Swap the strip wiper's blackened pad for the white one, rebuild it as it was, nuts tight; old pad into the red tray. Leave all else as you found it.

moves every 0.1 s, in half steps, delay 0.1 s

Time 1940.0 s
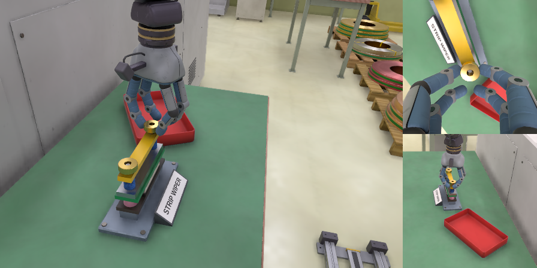C533 R485576380500600500405500530025t519480647i518521647m482514645r482487644e538458326

R482500500502382502500t499511496i501483494m500493497r500507497
R482500498502382502500i501486495m500496498r500504498
R483498494502380500500t499511496i501488496m500500501r500500501
R485498490502380500500
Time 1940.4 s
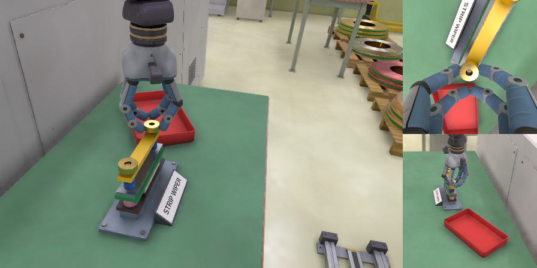C533 R482576380500600500408500460023t519480647i518519646m482508642r482493642e536458326

R486500487500380500500t499510497i501489497m500502501r500498501
R492500483500382500500t499508497i501490497m500503501r500497501
R490500485500382502500i501491497
R498500482500382502500t499507498i501493498m500504501r500496501
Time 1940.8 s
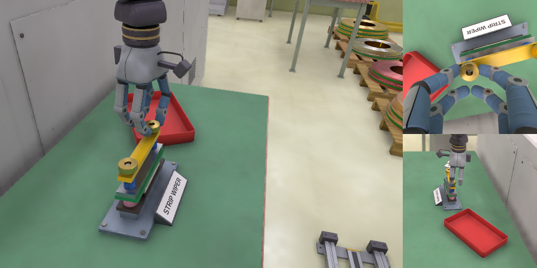C533 R479576377500600500477500403024t519479647i518520647m482510643r482491643e535458324

R500500482502384502500t499509497i501491497m500501500r500499500
R504500483502404500500t499511497i501487496m500497499r500503499
R505500489500428500500t499513496i501485495m500494498r500506498
R501500494500460500500t499514495i501484494m500493497r500506497
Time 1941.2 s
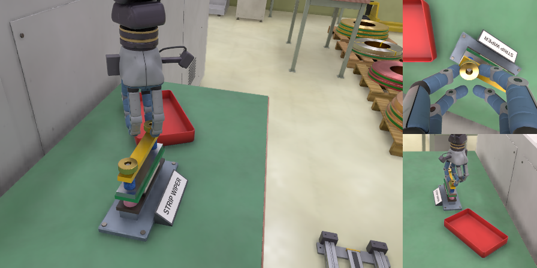C533 R479576374500600500548500412025t519480647i518520647m482511644r482490643e536457322

Rt500512495i501485495m500497498r500503498
Rt500510496i501488496m500502500r500498500
Rt500508497i501490497m500504502r500496502
Rt499506498i501493498m500503501r500497501
R500500500500506500500t500502499i500498499m500499500r500501500
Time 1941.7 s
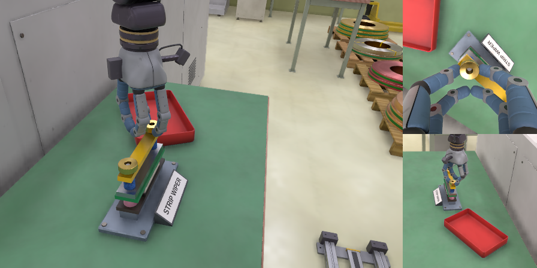C533 R479576373500600500558500418024t519480647i518520646m482510643r482491643e536457322

R500500502500514500500t499500500i500501500r500502499
R498500504500528500500t500499500m500498499
R497500506500544500500i500501500m500500499r500500499
R497500510498572500500i500501500m500501500r500499500
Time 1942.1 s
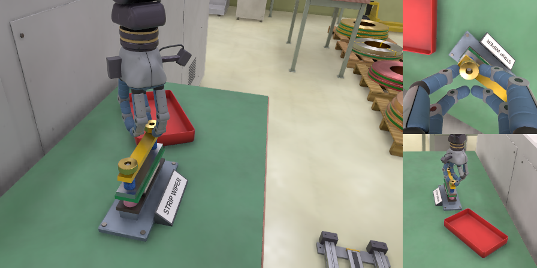C533 R479576374500600500546500411028t518478647i518521647m482508642r482492642e536457323

R498500514498596500500t500498500i500503500m500504500r500497500
R500500516498610500500t500494500i500506500m500511502r500488502
R502500516500612498500t500493499i500506500m500515503r500484503
R506500515500612498500t500495500m500514504r500485504
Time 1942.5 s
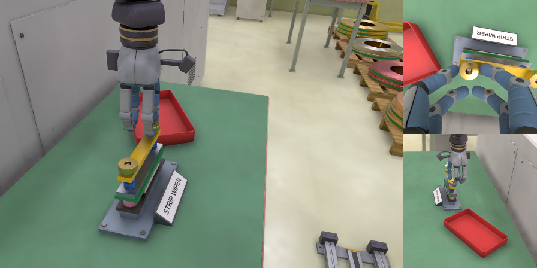C533 R479576377499600500481500402035t519474647i518525647m482514643r482486643e535458324

R508502515498614500500t500499500m500510503r500490503
R512500513498614500500r500494502
R513500511500614500500t500501500m500503501
R515500506500612500500m500502500
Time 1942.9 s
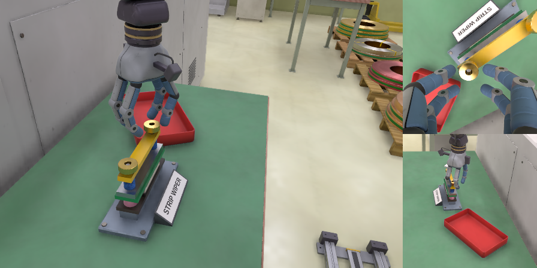C533 R481576379500600500417500445041t519471647i518528647m482526647r482474646e536458326

R517500504500612500500
R518500502498612500500r500499500
R518500498498614500500
R517500494498614500500
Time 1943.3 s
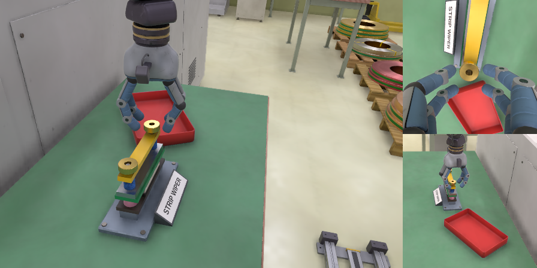C533 R484576380500600500401500510041t519471647i518528647m482528647r482473647e537458325

R513500492500606498500
R507500495500568500500
R502500498500528500500
hold
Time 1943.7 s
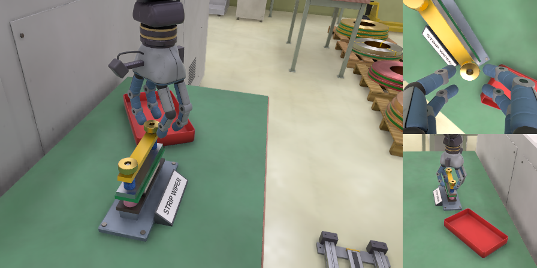C533 R486576379500600500431500572041t519471647i518528647m482528647r482472647e539456324

hold
Rt500502500i500498500m500498500r500502500
Rt500505500i500495500m500495500r500505500
Rt500509500
Rt500505500i500495500m500495500r500505500
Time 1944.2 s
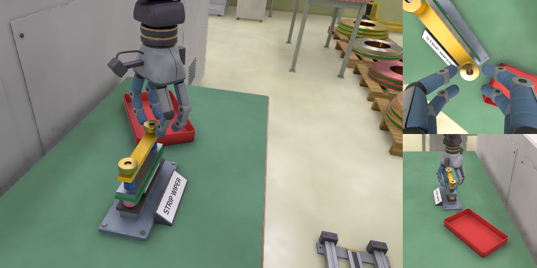C533 R486576379500600500431500573033t519476647i518525647m482524647r482475647e539456325

Rt500505500i500495500m500495500r500505500
Rt500501500i500495500m500495500r500505500
Rt500503499i500496499m500497499r500503499
Rt500507497i500490496m500492497r500508497
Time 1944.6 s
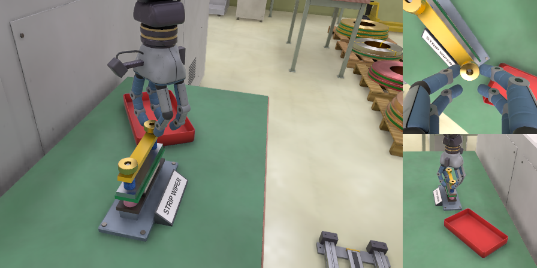C533 R486576379500600500431500573027t519479647i518522647m482520646r482480647e539456325

Rt500512496i500485494m500487495r500513495
Rt500512496i500484494m500488495r500513495
R500500500500498500500t500513496i500484495m500491497r500510497
R500500500500490500500
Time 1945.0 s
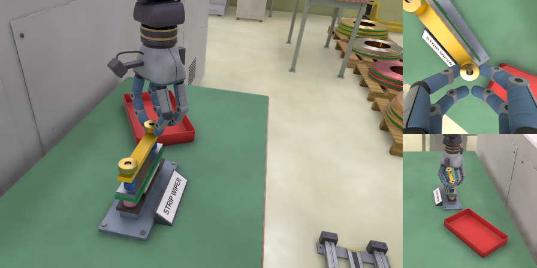C533 R487576379500600500431500572024t519480646i518521646m482507641r482493642e539456325

R498500502500478500500
R495500505500460500500t500511496r500501499
R491500505500438500500t499510497i500485495m500500501r500499500
R487498506500414500500t499508497i500487496m500502501r500497501
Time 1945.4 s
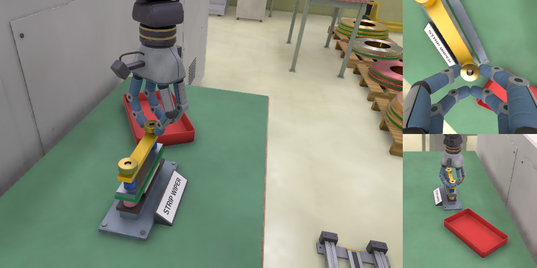C533 R485576379500600500414500552023t519481646i518520646m482507642r482493642e538457325

R485498508502394502500i500489496m500503501r500497501
R485500506502384502500t499507497i500491497m500504501r500496501
R482500502502382500500t499507498i500493498m500504501r500496501
R482500498502382500500t499508497i500491497m500501500r500499500
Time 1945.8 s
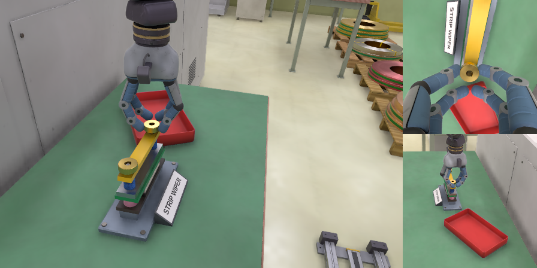C533 R482576380500600500402500478025t519480647i518520646m482511643r482489643e537458326

R483500492500382500500t499511496i500488496m500498499r500502499
R485498490500382502500t499513496i500485495m500494498r500506498
R486500487502382500500i501484495m500494498r500506498
R490500485502382502500
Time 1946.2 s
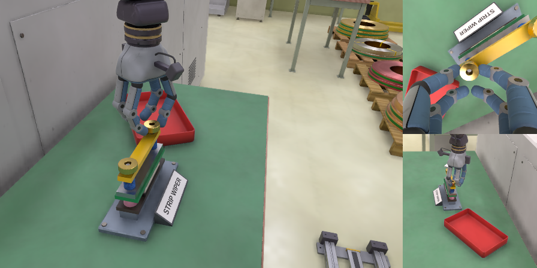C533 R480576378500600500450500414024t519480647i518520646m482507642r482493642e535458325

R492500483502382502500i501486495m500498499
R500500480500382500500t499511496i501488496m500501500r500499501
R500500482500386500500t499510497i501490497m500503502r500497502
R502500486500406500500t499508497i501492498m500505502r500495502
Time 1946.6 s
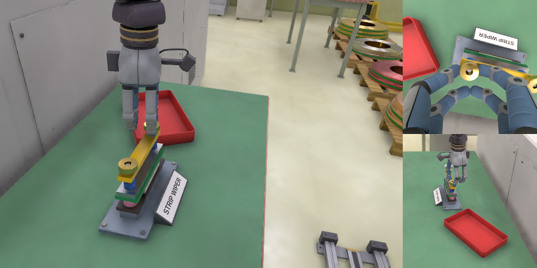C533 R479576375500600500528500404024t519480647i518520646m482508642r482492643e535457323

R505500489500430500500i501493498m500505502r500495502
R505500493500460500500t500507498i501493498m500504501r500496501
R502500496500484500500i501493498
Rt500509497i501490497m500499499r500501499
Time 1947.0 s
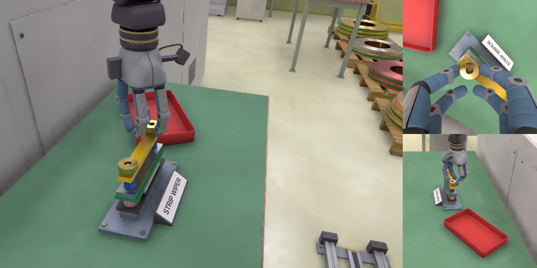C533 R480576373500600500558500419025t519479647i518520647m482513644r482487644e536457322

Rt499511496i501489496m500497498r500504498
R500500500t499508497i501492497m500497499r500503499
R500500500500506500500t500503499i500497499m500500501r500500501
R498500502500514500500t500499500i500501500m500503501r500497501
R498500504500530500500r500496501
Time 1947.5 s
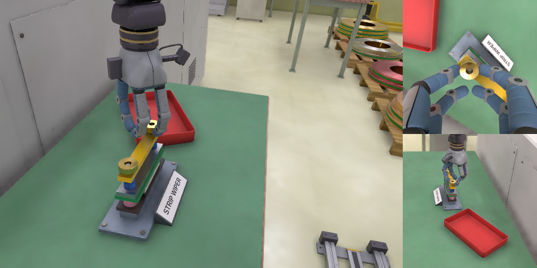C533 R479576373500600500555500416026t519479647i518521646m482511644r482489644e536457322

R497500506500546500500t500499500i500501500m500503500
R497500510500574500500t500499500i500501500m500503500r500497500
R498500514500600500500t500497500i500503500m500504501r500496500
R500500518498614500500t500494499i500507500m500509501r500490501
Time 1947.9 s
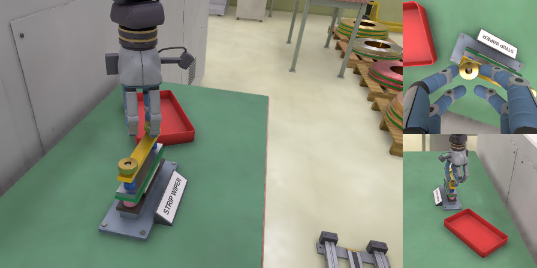C533 R479576375500600500510500400030t519476647i518522647m482515644r482485644e535458323

R502500518498616500500m500511502r500489502
R506500517498616500500t500497500i500504500m500510502r500490502
R510500515500616500500
R514500513500616500500m500504501r500496501
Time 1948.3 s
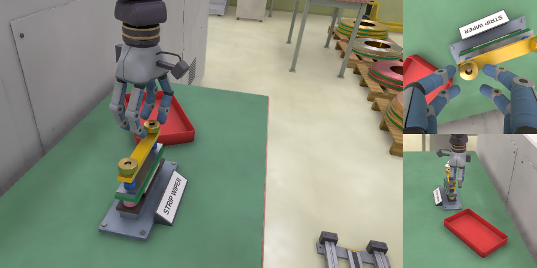C533 R480576379500600500434500425041t519471647i518528647m482526646r482474646e536458325

R515500508498616498500
R515500506498616500500
R517502504500616500500
R518500500500616500500
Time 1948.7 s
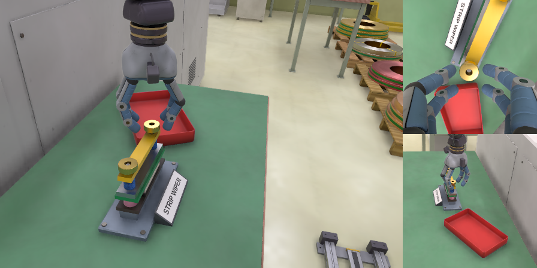C533 R483576380500600500400500496040t519472647i518528647m482528647r482472647e537458326

R518500496498616500500
R515500494498616500500
R513500490498616500500
R511500487500616500500
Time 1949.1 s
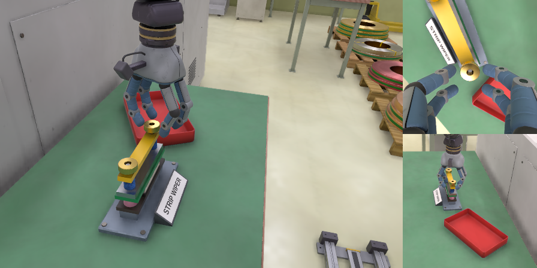C533 R486576379500600500428500570040t519472647i518528647m482528647r482472647e539456325

R510500485500616498500
R506502483498616498500
R502500484498616500500
R498500482500616500500
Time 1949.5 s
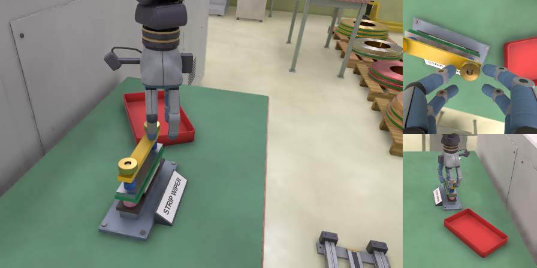C533 R488576376500600500502500600040t519472647i518528647m482528647r482472647e540455323

R496500482500616500500
R492500485498616500500
R488500487498616500500
R485500490498616500500
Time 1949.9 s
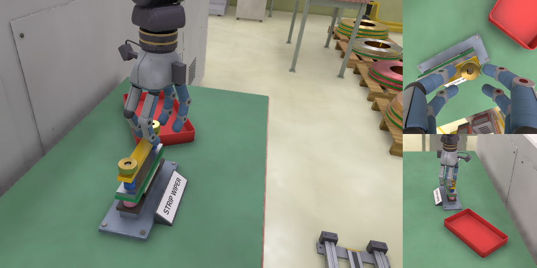C533 R486576373500600500574500568040t519472647i518528647m482528647r482472647e540455321

R485500492500616500500
R483500496500616500500
R482500498498616500500
R482500502498616500500
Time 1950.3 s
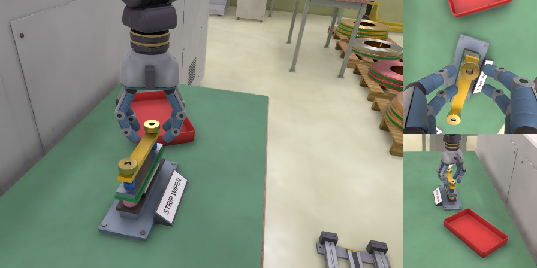C533 R483576372500600500600500493040t519472647i518528647m482528647r482472647e538455321

R484500504498608498500
R490502503500570498500
R496500500500528500500
R500500500
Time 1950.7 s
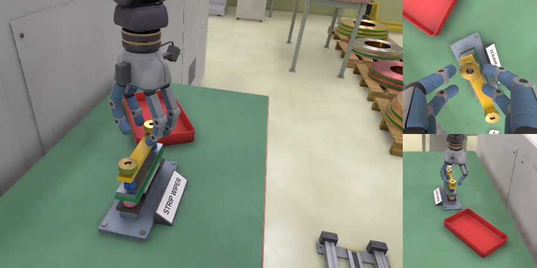C533 R481576372500600500583500445040t519472647i518528647m482528647r482472647e537456322

R500500500500500500500
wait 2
Rt500503500i500498500m500498500r500502500
Rt500506500i500495500m500495500r500505500
hold
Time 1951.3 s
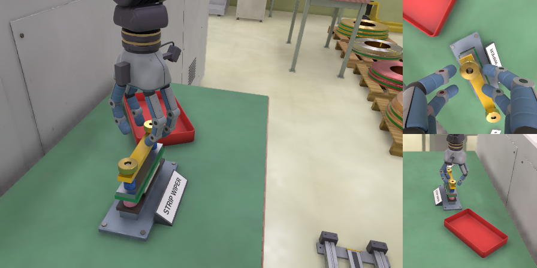C533 R481576372500600500583500445036t519474647i518526647m482526647r482474647e537456322

Rt500506500i500495500m500495500r500505500
Rt500505500i500495500m500495500r500505500
Ri500495500m500495500r500505500
Rt500504499i500496499m500496499r500504499
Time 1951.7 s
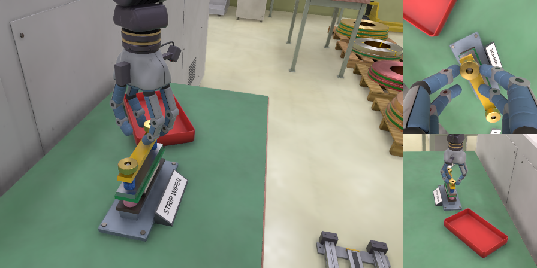C533 R481576372500600500583500445027t519479647i518522647m482520647r482480647e537456322

Rt500508497i500490497m500491497r500509497
Rt500512495i500484494m500487494r500514494
Ri500484494m500488495
Rt500514495i500482493m500490496r500510496
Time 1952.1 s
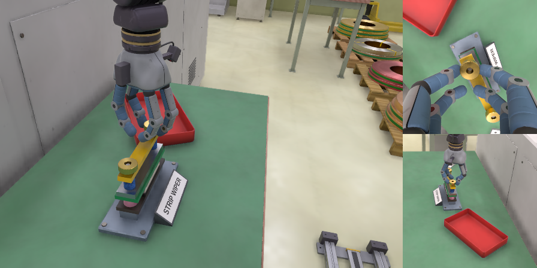C533 R481576372500600500583500445024t519480647i518521646m482509642r482492642e537456322

R502500500500492500500i500482494m500495499r500504499
R504500500500478500500t500513496i500483494m500497500
R508498497500458500500t500512496i500484495m500499500r500501500
R510498497500438500500t500510497i500486496m500501501r500500501
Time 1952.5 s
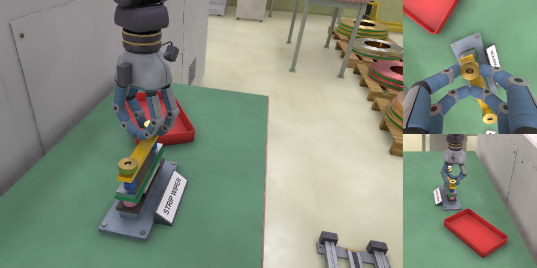C533 R481576372500600500591500458024t519481647i518520646m482507642r482493642e537456321

R514500496502414500500t499509497i500489496m500503501r500497501
R516500498502394500500t499507498i500491498m500505502r500495502
R518500502500384500500t499506498i500493498m500506502r500494502
R517500504500382500500t499505498i500494498m500506502r500494502
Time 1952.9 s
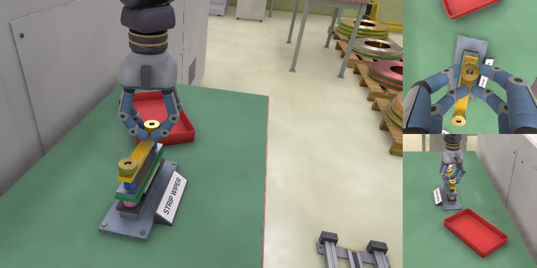C533 R484576372500600500597500525025t519480647i518521647m482511644r482489644e539455321

R515500508500382502500i500494498
R515498510500382500500t499506498i500492498m500501500r500499500
R510498515502382500500t500505499
R506500517502380500500i500491498m500499500r500501500
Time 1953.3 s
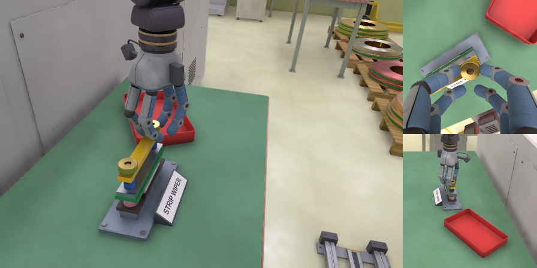C533 R487576374500600500548500588025t518480647i518522647m482514645r482486645e540455322

R504500518500380502500t500507498i500489497m500498499r500502499
R500500518500382500500i500490497m500498500r500502500
R500500516502382500500t499506498i500492497m500499500r500501500
R494500517502380500500t499505499i500493498m500502501r500498501
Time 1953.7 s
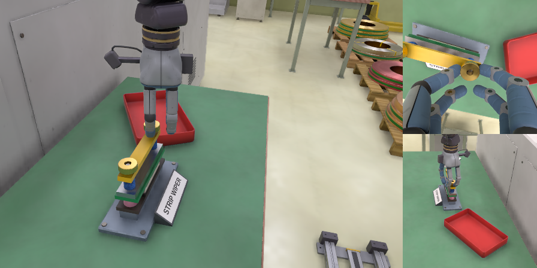C533 R487576377500600500478500598025t519480647i518521647m482512644r482487644e540455323

R492500515500380500500
R487500514500382500500
R485500510502382500500t500505498i500494498
R483500508502382502500
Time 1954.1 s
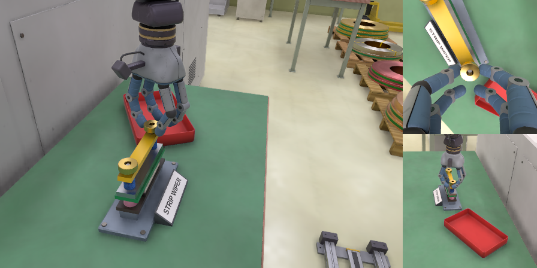C533 R485576380500600500408500540025t519480647i518521647m482514645r482486645e538457325

R482500502500382500500
R482500498500382500500
R481498496502380500500
R483500494502380502500t499508498i500492498m500498499r500502499
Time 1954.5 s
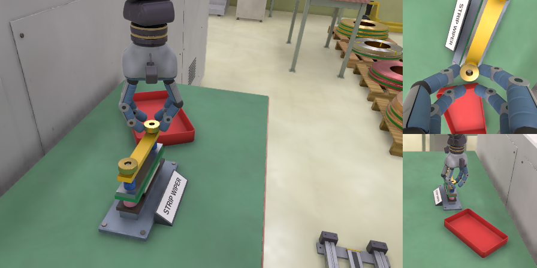C533 R482576380500600500405500470025t519480647i518521646m482514645r482485645e537458326

R485500490502382502500t499507498m500499499
R486500485500382500500t499508498i501491498m500497499r500503499
R490500483500382500500t500506498i501494498m500501500r500499500
R492500483500382502500i501494498m500501500r500499500
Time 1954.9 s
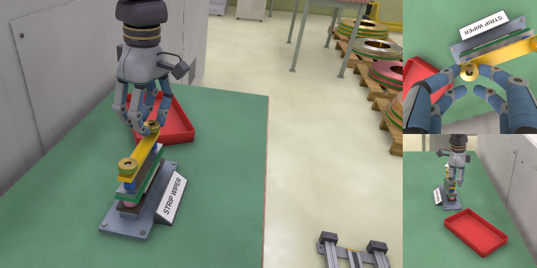C533 R479576377500600500468500405025t519479647i518520646m482513644r482487644e535458325

R500500482502382502500i501495499m500502501r500498501
R500500482502384500500i501495499
R502500484502404500500t499508497i501492498m500498500r500502500
R505500487500430500500t499507498i501494498m500500501r500499500
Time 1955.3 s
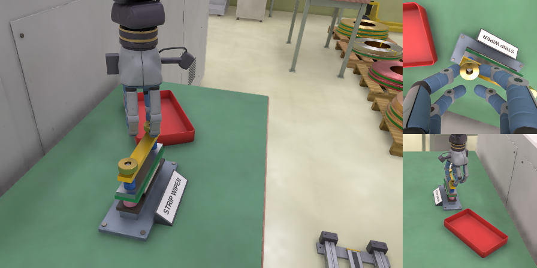C533 R479576374500600501543501410026t519479647i518521647m482514645r482486645e536457323

R505500493500460500500i501494498
R502500498i501494498m500500499r500500499
Rt499508498i501493498m500499499r500502500
Ri501492498m500498499
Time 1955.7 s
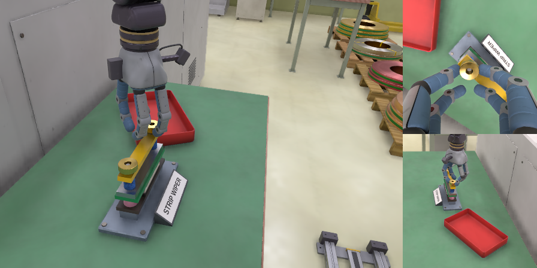C533 R480576373500600500558500419025t519479647i518520646m482513644r482487645e536457322

Rt500507498i501493498r500502500
R500500500500508500500t500502499i500498499m500499500r500500499
R498500500500516500500t500499500i500501500m500501501r500498500
R496500504498530500500m500502500r500497500
R497500506498544500500t500499500i500501500m500503500r500497500
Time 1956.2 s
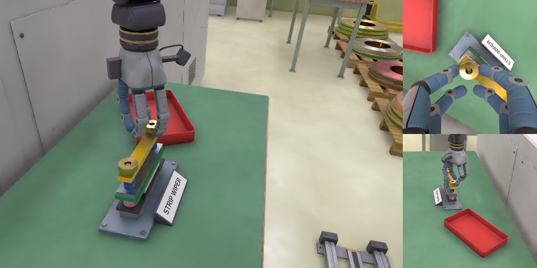C533 R479576373500600500550500413027t519478647i518521647m482513645r482486644e536457322

R497500510500570500500i500501500m500503500r500497500
R498500514500592500500t500497500i500503500m500504501r500496501
R500500516498604500500t500494499i500507500m500510501r500492501
R502500516498608500500m500511501r500490501
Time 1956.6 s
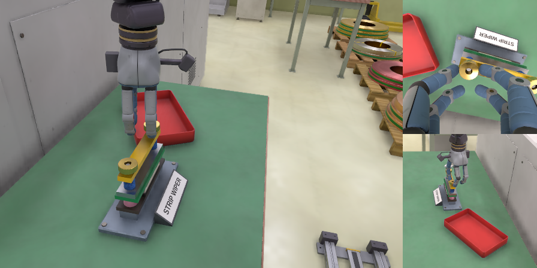C533 R479576376500600500494500400033t519475647i518524647m482518645r482482645e535458324

R506500515500608498500t500497499i500504500r500491501
R508500515500608498500m500506501r500494501
R512500513500606500500
R511500511498606500500r500498501
